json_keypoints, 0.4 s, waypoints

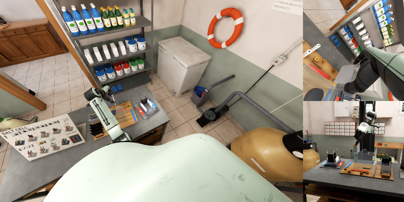R 699 -153 249, -12 -38 -92, 95 -32 1, 51, tips 20 8 149, 20 104 150, 8 53 81, -13 49 72. Base. Camera 84 -49 940, 43 -39 -82, -67 -74 0
{"arm": {"points": [713.3, -106.9, 358.8, 665.0, -141.5, 248.7, 732.0, -164.1, 249.1], "thumb": [19.7, 8.3, 148.6], "index": [19.9, 103.5, 149.7], "middle": [8.1, 52.8, 81.1], "ring": [-13.4, 49.5, 72.0]}, "base": [0.0, 0.0, 0.000]}

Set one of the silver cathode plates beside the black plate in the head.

{"arm": {"points": [697.5, -166.6, 361.1, 646.7, -189.2, 251.1, 691.9, -222.4, 251.3], "thumb": [20.6, 13.3, 148.6], "index": [18.9, 97.5, 149.7], "middle": [8.1, 52.8, 80.1], "ring": [-13.4, 50.5, 71.0]}}
